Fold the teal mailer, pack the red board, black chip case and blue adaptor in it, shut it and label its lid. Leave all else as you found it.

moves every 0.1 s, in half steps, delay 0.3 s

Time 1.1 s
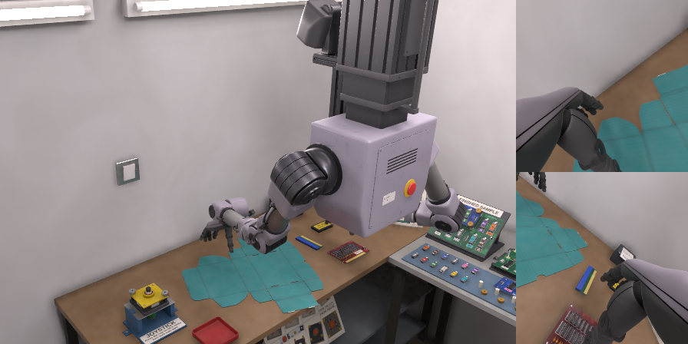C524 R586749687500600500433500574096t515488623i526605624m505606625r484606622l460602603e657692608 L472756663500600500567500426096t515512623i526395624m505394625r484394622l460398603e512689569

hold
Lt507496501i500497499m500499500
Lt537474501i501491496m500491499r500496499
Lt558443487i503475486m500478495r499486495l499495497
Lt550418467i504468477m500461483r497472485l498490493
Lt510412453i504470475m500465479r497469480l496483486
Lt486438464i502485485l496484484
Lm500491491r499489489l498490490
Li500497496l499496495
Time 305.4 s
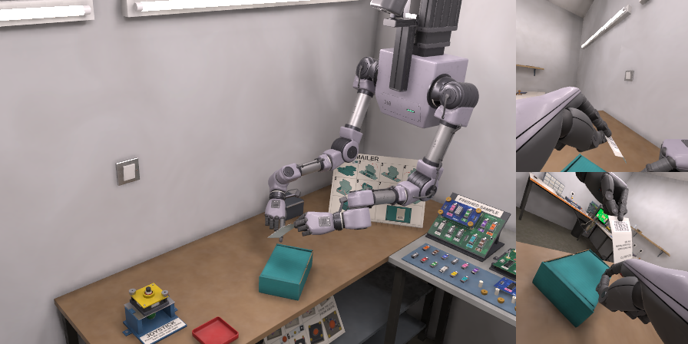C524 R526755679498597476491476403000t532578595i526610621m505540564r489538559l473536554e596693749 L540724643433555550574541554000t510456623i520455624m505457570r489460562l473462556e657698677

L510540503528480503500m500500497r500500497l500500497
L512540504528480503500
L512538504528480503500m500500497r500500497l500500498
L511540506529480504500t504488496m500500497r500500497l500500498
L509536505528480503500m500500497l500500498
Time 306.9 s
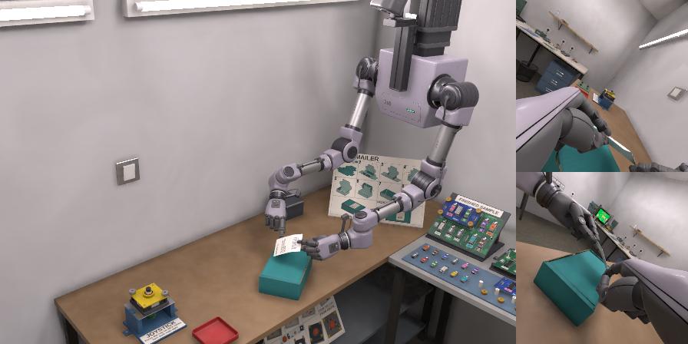C524 R527755680498597476491476403000t532578595i526610621m505540564r489538559l473536554e596693751 L545743645413526542545507589000t511460625i520453624m505456567r488459559l473461554e663700681

L499500497470508500500m500501502r500501502l500501502
L499500502470510500500m500501504r500502504l500502503
L500500500470510500500t504488496i499511495m500501505l500501503
L499500497470510500500t503489496i499514494m500500499r500500499l500500499
L499500497473508499500m500500497r500500497
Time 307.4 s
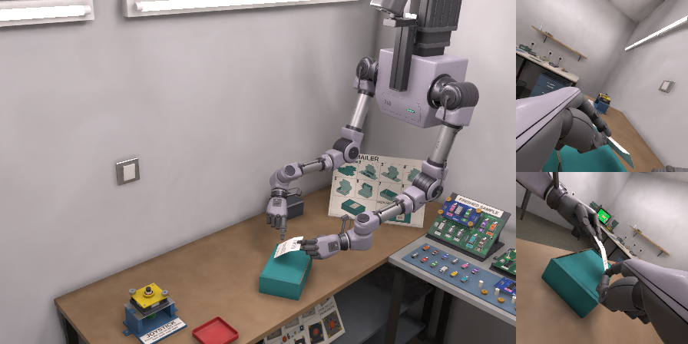C524 R528756684498597476491476403000t532578595i526610621m505540564r489538559l473536554e598695753 L544743644415533541550522584000t511459624i520454624m505456567r488458560l472460554e663700678

L500500500484506501500t503490497
Lm500500497r500500497l500500498
L500500500m500500497l500499498
L500500500500500500500
L500500500i499511495m500500497r500499498l500499498
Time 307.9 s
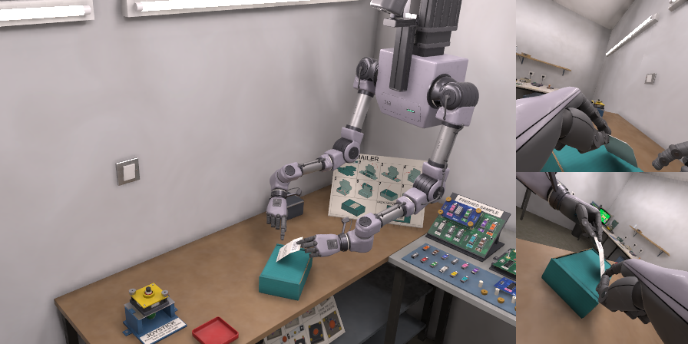C524 R528756684498597476491476403000t532578595i526610621m505540564r489538559l473536554e598695753 L544744644419544538556543571000t512459624i520452625m505457568r489460560l473462555e663699674

L499500502497502501500
L488498505486506501500
L480496508475512500500m500499499r500499499l500499499
L481502506477510501500
L491514504488506501500
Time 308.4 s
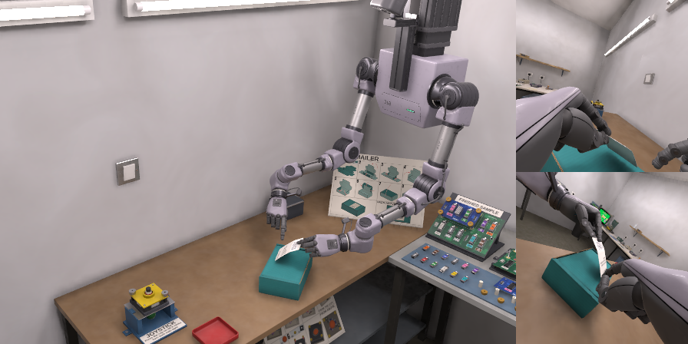C524 R528756684498597476491476403000t532578595i526610621m505540564r489538559l473536554e598695753 L544744644419544539557544570000t511459624i520453624m505457564r488459557l472460552e663699674

L505520498496502500500
L513522493
L515526492
R498500495 L514528494
R491500475 L514528496
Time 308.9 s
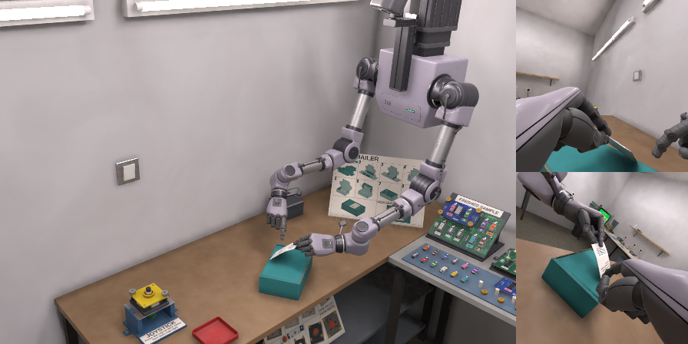C524 R528756684498597476491476403000t532578595i526610621m505540564r489538559l473536554e598695753 L541746646421549537561554558000t511459624i520453624m505456563r488458556l472460551e659698670

R484502449 L512530495
R479502437 L507530495
R480504440 L506528497
R488520455 L504516497
R497534471
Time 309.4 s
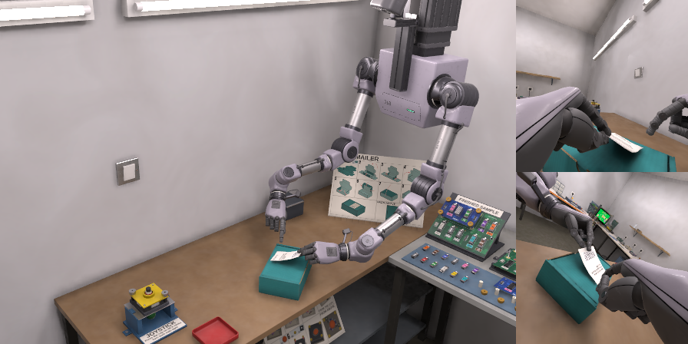C524 R526757678498597476491476403000t532578595i526610621m505540564r489538559l473536554e595692749 L545754644421549537560554558000t511459624i520453624m505456563r488458556l472460551e657697665

R503534486
R500526496
R500520500
R499518502
R500518500
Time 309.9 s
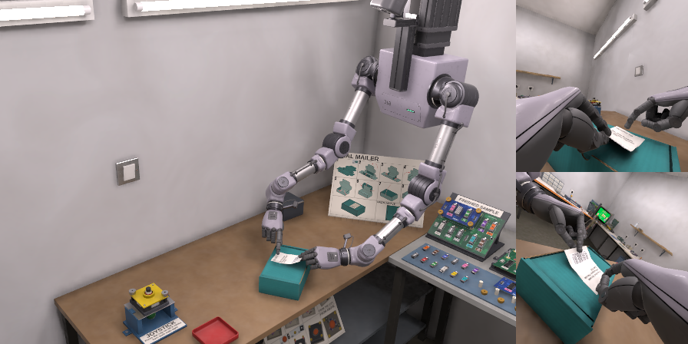C524 R524763668498597476491476403000t532578595i526610621m505540564r489538559l473536554e585684740 L546757643421549537560554558000t511459624i520453624m505456563r488458556l472460551e654696662

R499520502
R501520503
R503520504i500498501
R505518503i499494503
Ri499491505
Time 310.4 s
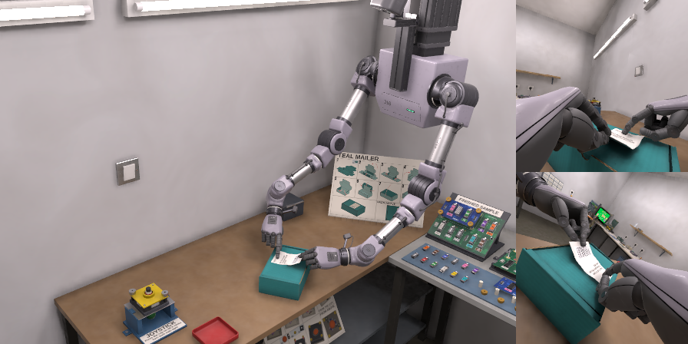C524 R523767667498597475491475404000t532578595i527614619m505540564r489538559l473536554e579680738 L546757643421549537560554558000t511459624i520453624m505456563r488458556l472460551e654696662

Ri499489505
Ri499488506
Ri499491504 Lt503492498i499508497
Ri499490505 Lt501497499i500503499
Ri499486505 Lt500501500i500499500
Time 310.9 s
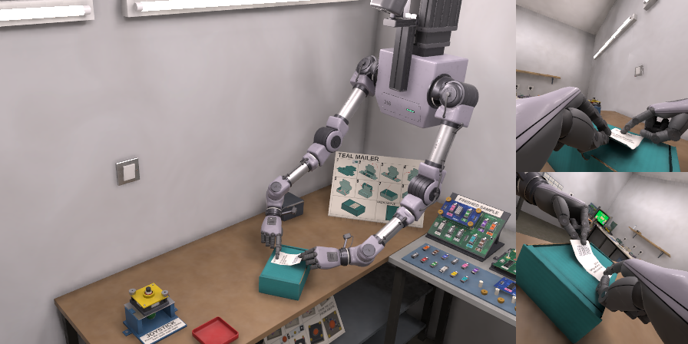C524 R523768667497596472491472404000t532578595i527617618m505540564r489538559l473536554e576677738 L546757643421549537561554558000t511459624i520453624m505456563r488458556l472460551e654696662

Ri498485506
Ri498484506 Lt501501500
Ri498484506 Lt501501500i500497501
Ri498483506 Lt501503500i501491502
Lt502506499i501487500m500501503r500501503l500501502
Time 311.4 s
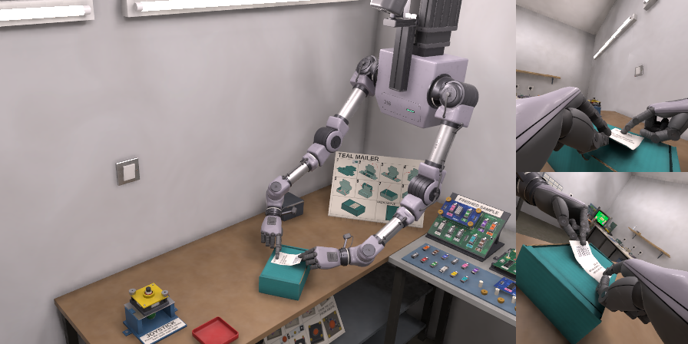C524 R523768667497596472491472404000t532578595i527616619m505540564r489538559l473536554e576677738 L546757643421549537561554558000t510461625i520454624m505456563r488458556l472460551e654696662

Ri498482505 Lt504511499i501485498m500500506r500501505l500501504
Lt505514500i501486500m500500506r500502506l500501504
Ri498483505 L504502502t505513500i501492501m500500506r500501506l500501505
Ri498482505 Lt504509500m500500505
L506502501500502500500m500500504r500500503l500501503
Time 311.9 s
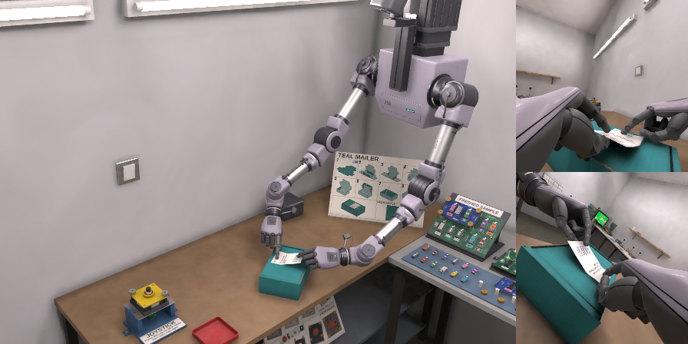C524 R523767667498596472492472405000t532578595i527614620m505540564r489538559l473536554e576677738 L546757643421549537560554558000t512465624i521444624m505456566r488459559l472460553e654696662

Ri498482506 L506500501497502501500m500500503l500501502
L504500500493504501500t501503501
Ri498482506 L504500502490506502500
Ri498480506 L504498502489506503500t500501501
L502496501489506503500t500500501
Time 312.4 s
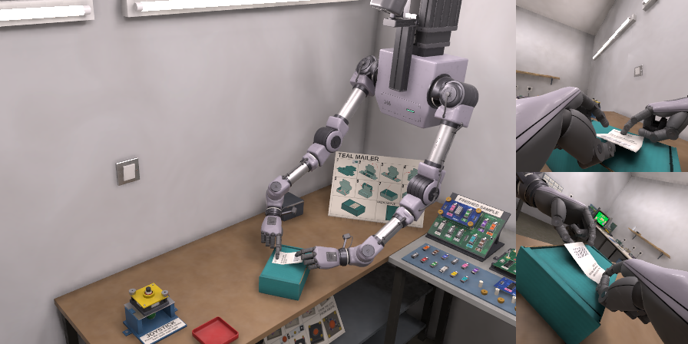C524 R523767666498596472492472404000t532578595i527612620m505540564r489538559l473536554e576677738 L545757643421549537560555557015t517475623i522436625m505456573r489460565l473462559e654695662

Ri498480505 L501496503489508503500t500499501
L502496501489506503500t500498500
Ri498479505 L502498501492504502500t499497500
L502500501t499496500
Lt498496500
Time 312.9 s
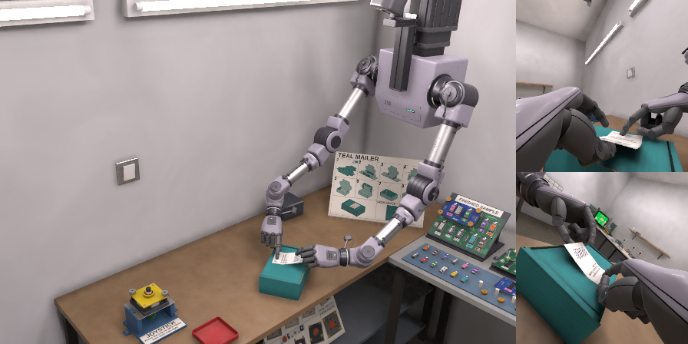C524 R523767666498596471492471405000t532578595i527612621m505540564r489538559l473536554e576677738 L546757643421550536562562549015t517476625i522436625m505456574r489460566l473462559e652694660

hold
Ri498480506 Lt498496499
Ri498479506 Lt498497499
Lt498497499
Lt499499499
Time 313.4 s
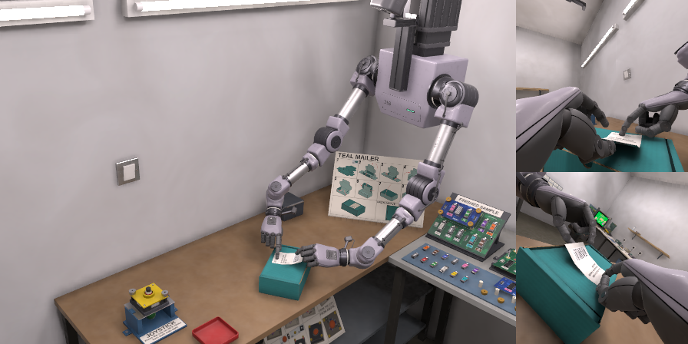C524 R523767666498596471491471405000t532578595i527611621m505540564r489538559l473536554e576677738 L546756644422551536562565545012t516473625i522436625m505456574r489460566l473462559e652694659

Lt501500500
Ri498479505 L502502505
hold
hold
hold
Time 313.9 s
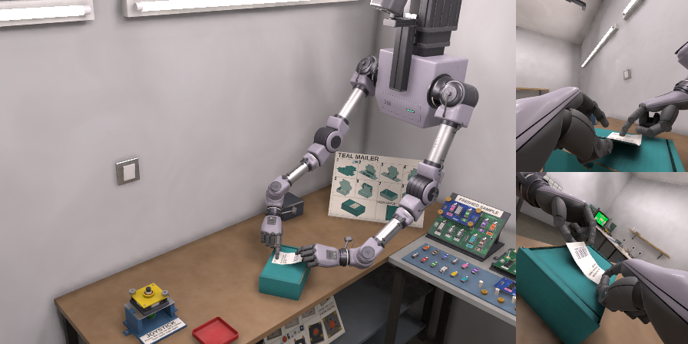C524 R523767666498596471492471405000t532578595i527611621m505540564r489538559l473536554e576677738 L546756643422551536562565545009t514470624i522436625m505456574r489460566l473462559e652694659

L508500502
L514498499
L522500496
L525500495
L531498494
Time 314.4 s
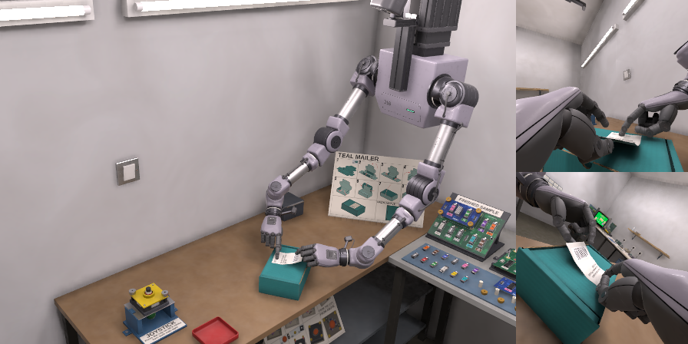C524 R523767666498596471492471405000t532578595i526610621m505540564r489538559l473536554e576677738 L546756644421550536562565544010t515471624i522436625m505456574r489460566l473462559e653695660

L534496491
L536494492
L530492495
L517494498
Ri498479504
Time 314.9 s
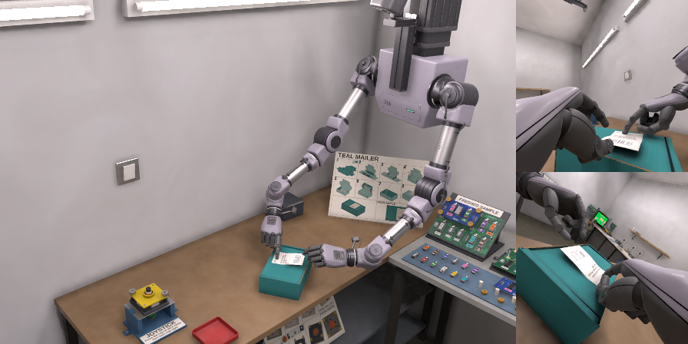C524 R523767666498596471492471405000t532578595i526610621m505540564r489538559l473536554e576677738 L553755641422551536562565544010t515471624i522436625m505456574r489460566l473462559e661697661

hold
hold
L491500509495494488500
Ri498478505 L483496511492486477500
Ri498478505 L481490510491482475500
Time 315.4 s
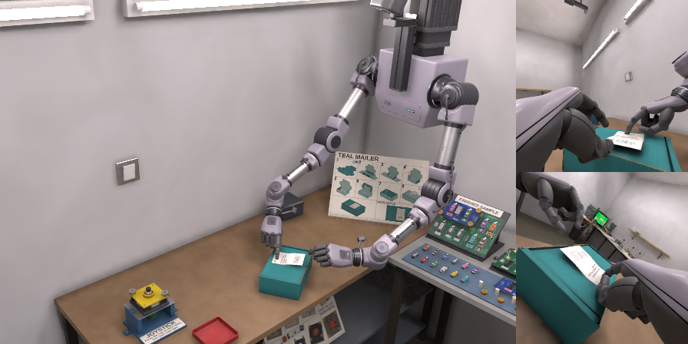C524 R523767666498596471491471405000t532578595i526610621m505540564r489538559l473536554e576677738 L557754640422551536562565544010t515471624i522436625m505456574r489460566l473462559e666698662

L481488506491482475500
L468490508492486485500
L452496513
L443502517499498497500
L444506520
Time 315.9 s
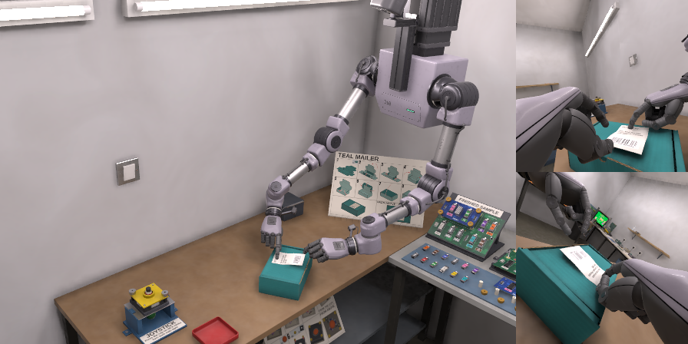C524 R523767666498596471491471405000t532578595i526610621m505540564r489538559l473536554e576677738 L552752642429567523568556548010t515471624i522436625m505456574r489460566l473462559e668700676

Ri498477506 L446516521
L452528518
L466530513
Ri498478506 L486526506
Ri498478505 L499518502
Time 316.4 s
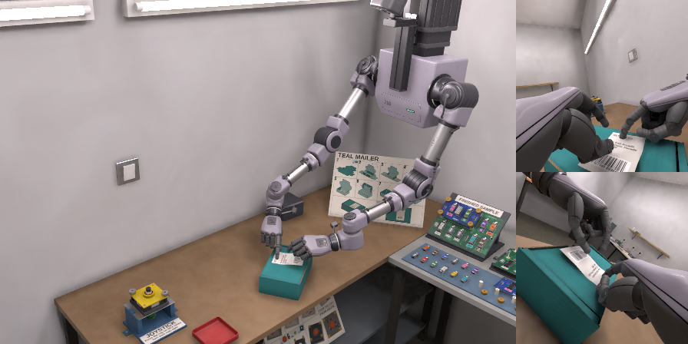C524 R523767666498596471491471405000t532578595i526610621m505540564r489538559l473536554e576677738 L537754646430568521568555549010t515471624i522436625m505456574r489460566l473462559e654697678

L503510499
L504508502
L504506502500500500500t498503501
Ri498479505 Lt497504501
Lt496505501
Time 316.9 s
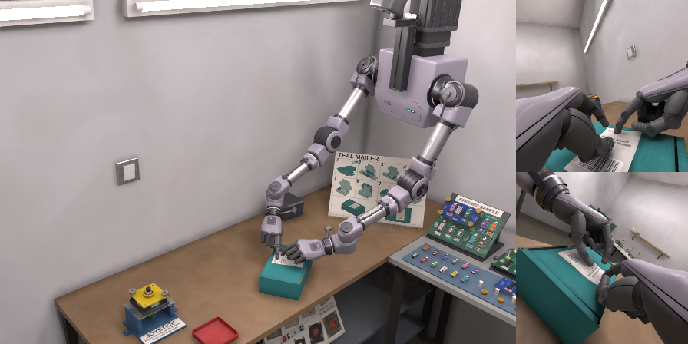C524 R523767666498596471492471405000t532578595i526610622m505540564r489538559l473536554e576677738 L533759647430568521568555549007t517468624i522436625m505456574r489460566l473462559e647695672

Lt496506501
L509504500t496507501
L517506493t495508501
L525506491
L530506491t495509502
Ri498480504 L533508493t495510502
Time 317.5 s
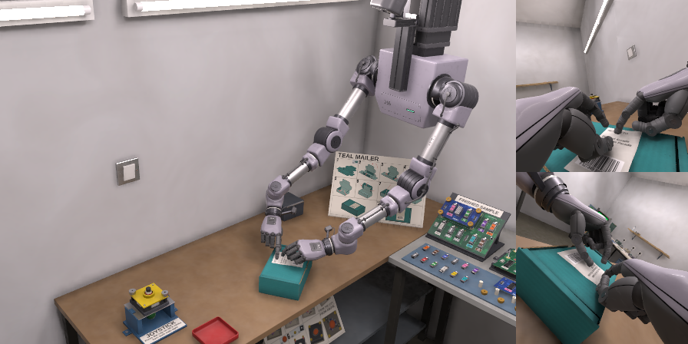C524 R523767666498596471492471405000t532578595i526610622m505540564r489538559l473536554e576677738 L534759647430568521567555549006t517467624i522436625m505456574r489460566l473462559e647695671

L534508491
L536508492t495511502
L535508494
L526510498
L516514499t496511501
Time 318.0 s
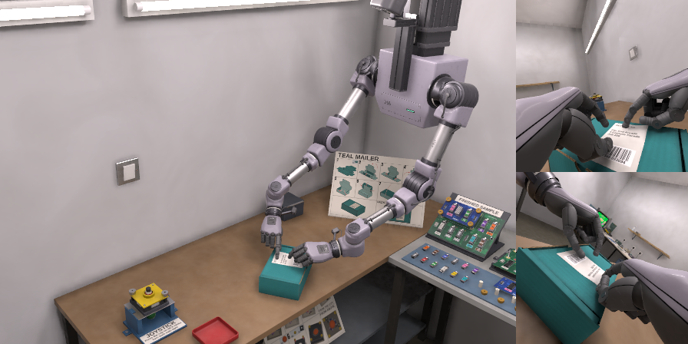C524 R523767666498596471492471405000t532578595i526610621m505540564r489538559l473536554e576677738 L540759643429568521567555549007t515468624i522436625m505456574r489460566l473462559e653697672

L511514501t496512501
Lt495514502
hold
Ri498479505 Lt494516502
Lt493516502
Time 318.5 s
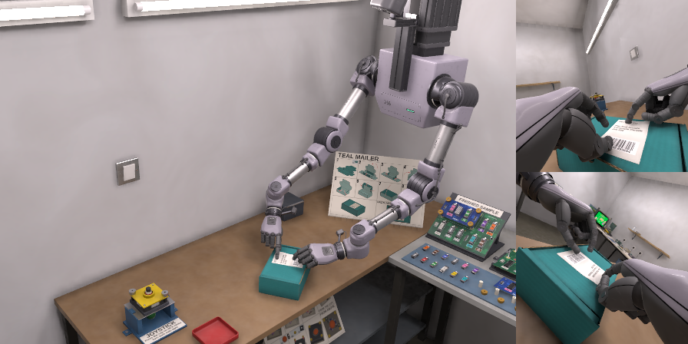C524 R523767666498596471492471405000t532578595i526610621m505540564r489538559l473536554e576677738 L544760642429567521567555549006t517466623i522436625m505456574r489460566l473462559e656698672

R509516514 L509512505t493517502
R508510515 Lt492518502
R509506518i498480505 L509514505
R509506521i498481505 Lt491519502
R511508522i498484504 Lt491520502
R510508524
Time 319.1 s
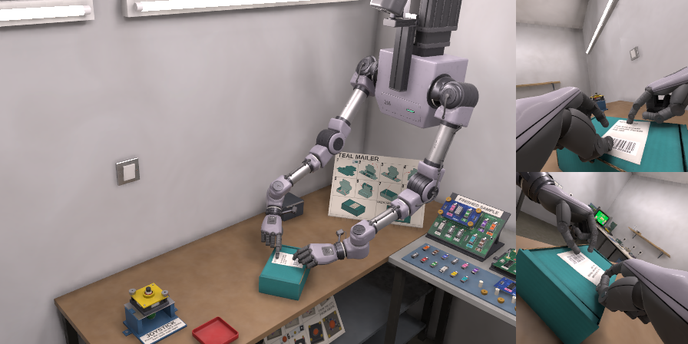C524 R523766666497596473491473404000t532578595i526607622m505540564r489538559l473536554e579680739 L544760642429567521567555549006t517467624i522436625m505456574r489460566l473462559e656698672

R511510522i499488503 Lt490521502
Ri499491502 Lt490522502
Ri499491502 Lt489523502
R506512510i499492502
Ri499493501 Lt489523501
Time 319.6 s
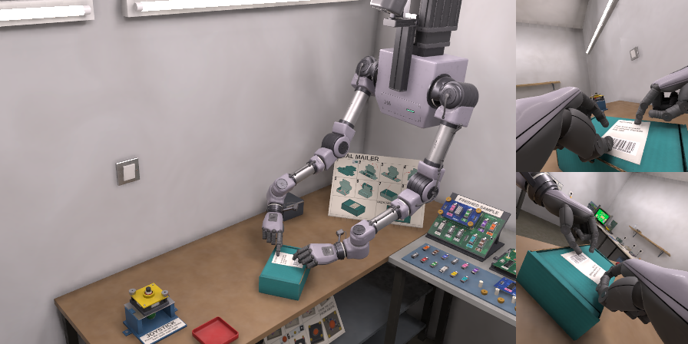C524 R524765669497597474491474404000t532578595i526603624m505540564r489538559l473536554e585685742 L544760642429567521567555549006t517467624i522436625m505456574r489460566l473462559e656698671

R510510507 Lt489524501
R516510504i499493501 Lt488524501
R525508500i499492502 Lt488525501
R530510498
R534510495i500496501 Lt488525501
R537510495i500495501
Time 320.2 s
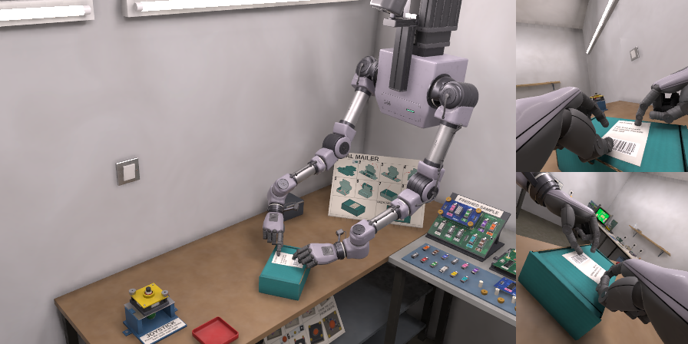C524 R524765670497597474490474404000t532578595i526603623m505540564r489538559l473536554e586685742 L543759642429567521567555549007t516468624i522436625m505456574r489460566l473462559e656698671

R534510495i500498501 Lt488525501
R529510497i500500501 Lt488526501
R523510499i500501500
hold
Ri500501500
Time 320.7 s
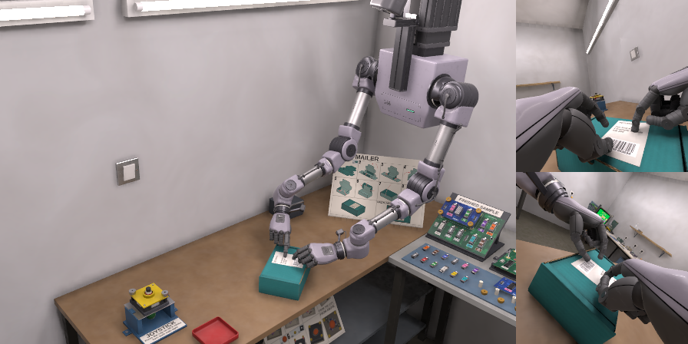C524 R531765668497597475490474404000t532578595i526602624m505540564r489538559l473536554e593688742 L543759642429567521567555549008t516468624i522436625m505456574r489460566l473462559e656698671

Ri500502499 Lt488526500
Ri500502499
R504498505i500501499 L511512506
R502488508i500503499 L511506506
R499476515 L511502506
R496466520 L512498504
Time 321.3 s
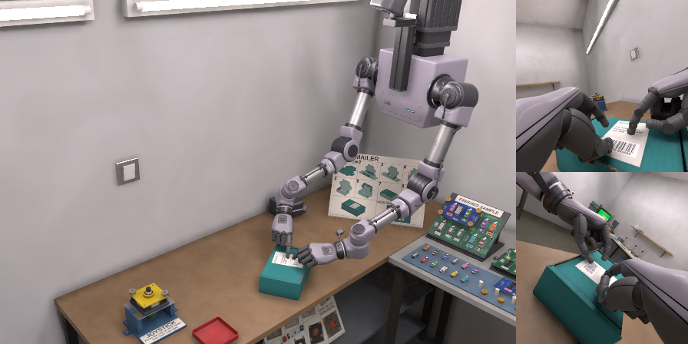C524 R533766667497597475491475404000t532578595i526607622m505540564r489538559l473536554e595689741 L543759642429567521567555549008t515469624i522436625m505456574r489460566l473462559e656698671

R489452537 L514490503t493520500
R486436556 L516480504t496517500
R486430565 L512480504t499510501
R484430564 Lt503501501
R487446545 L499496497t507485501
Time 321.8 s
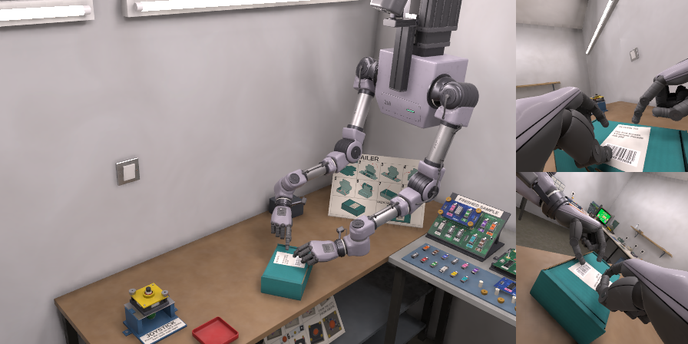C524 R531757672497597476491476403000t532578595i526610621m505540564r489538559l473536554e599692745 L544756642430568521567555549020t508481625i522436625m505456574r489460566l473462559e658699675

Lt508481499
Lt506484499
R498500499 Lt503491499
hold
hold
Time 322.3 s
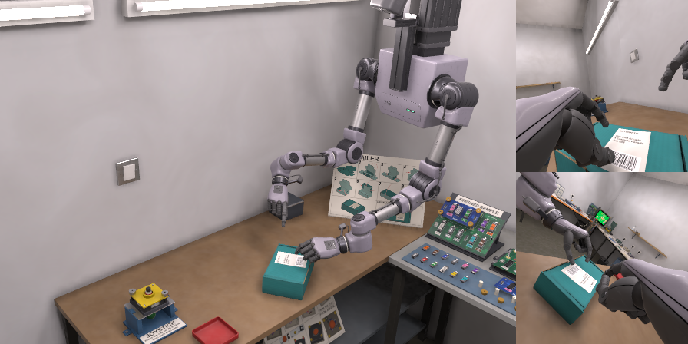C524 R528743686497597476491476403000t532578595i526610621m505540564r489538559l473536554e602696754 L546754643430568521568555549022t510483626i522436625m505456574r489460566l473462559e660699678

hold
L498500499
hold
hold
hold
R497526489 L529480497500498500500t500503500i500497500
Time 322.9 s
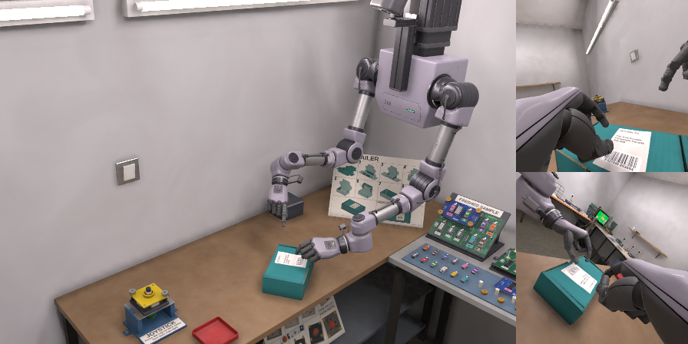C524 R528743685498597476491476403000t532578595i526610621m505540564r489538559l473536554e602696754 L546754642430568521568555549010t515471625i522436625m505456574r489460566l473462559e660699677

R493550476500498500500 L556458493500496500500t500506500i500494500
R494558472 L561448492500496500500t500509500i501491500
R489558469500498500500 L552440487t500511500i501489500
R488556471 L549438485t500511500i501489500
R492556473499498502500 L548442487t500512500i501489500
R497542485 L529464493t500509500i501492500
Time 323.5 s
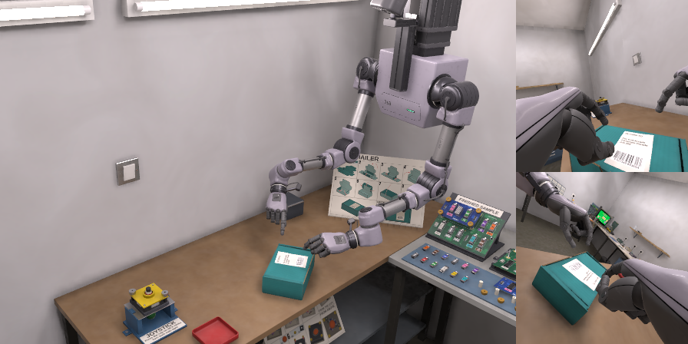C524 R527751681498597476492476403000t532578595i526610621m505540564r489538559l473536554e597694751 L555746641429568519567555550018t515476625i522431625m505456574r489460566l473462559e670700684

R497526496 L508488498
R497518501
R500516500
R502514501
R501512503
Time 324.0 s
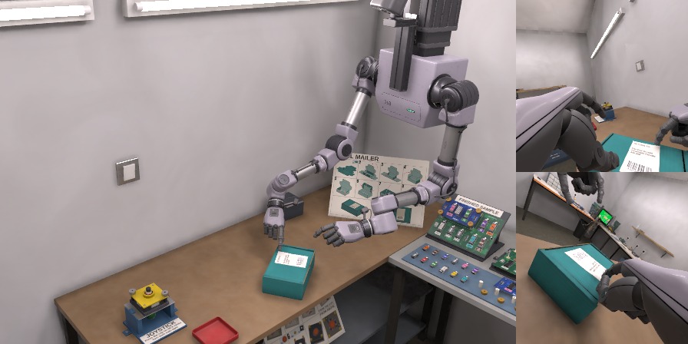C524 R525763676498597476493476403000t532578595i526610621m505540564r489538559l473536554e589689746 L564735638429568519567555551040t515491625i524416625m505456574r489460566l473462559e679701686

R502510501
Ri500498501
Ri500497501
Ri500496502
R502504501
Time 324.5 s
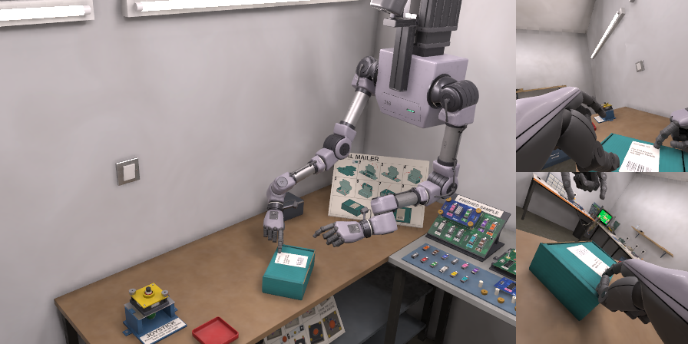C524 R525766676498597475493475403000t532578595i527612620m505540564r489538559l473536554e587688746 L564735638429568519566555551041t515492625i524416625m505456574r489460566l473462559e679701686

R502494501i500495502
R504484500
R505468503
R506454510i500501500
R508442523i500502499
R514436533
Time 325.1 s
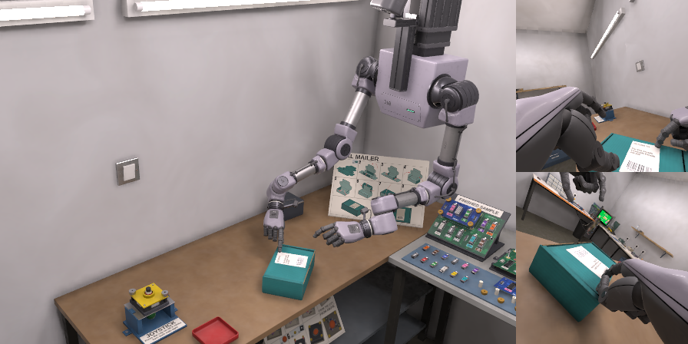C524 R525765676498597475493475403000t532578595i526610622m505540564r489538559l473536554e589689747 L564735638429568519566555551041t515492625i524416625m505456574r489460566l473462559e679701686

R517434541
R518432543
R518432543501500498500
R517438541
R510462524
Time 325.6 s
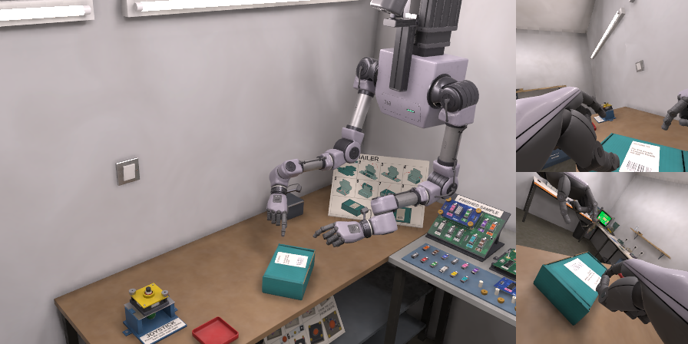C524 R528749683498597476493476403000t532578595i526610621m505540564r489538559l473536554e600695753 L564735638429568519567555550041t515492625i524416625m505456574r489460566l473462559e679701686

hold
hold
R500500500
hold
R500500500
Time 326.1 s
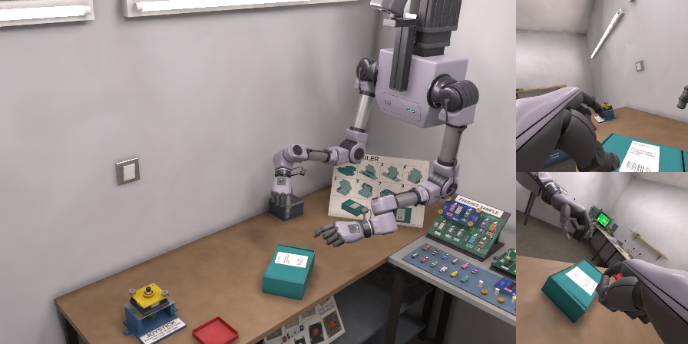C524 R532736691498597476493476403000t532578595i526610621m505540564r489538559l473536554e605697758 L564735638429568519566555550041t515492625i524416625m505456574r489460566l473462559e679701686

hold
hold
hold
hold
hold
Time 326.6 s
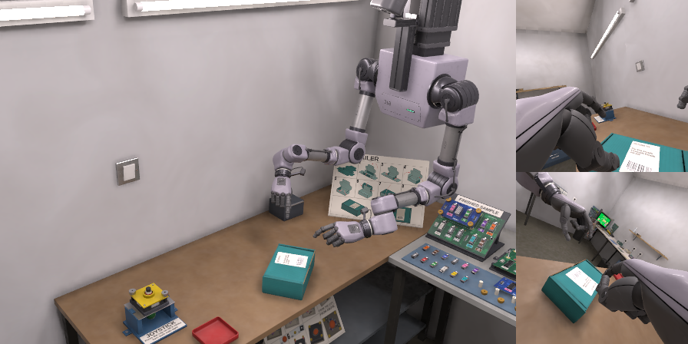C524 R532736691498597476493476403000t532578595i526610621m505540564r489538559l473536554e605697758 L564735638429568519566555551041t515492625i524416625m505456574r489460566l473462559e679701686

hold
hold
hold
hold
hold
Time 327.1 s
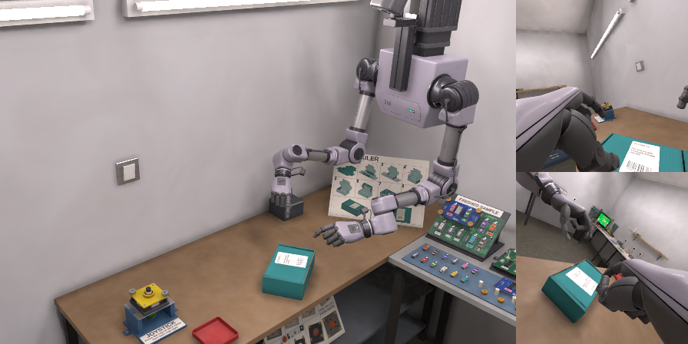C524 R532736691498597476493476403000t532578595i526610621m505540564r489538559l473536554e605697758 L564735638429568519566555551041t515492625i524416625m505456574r489460566l473462559e679701686

done
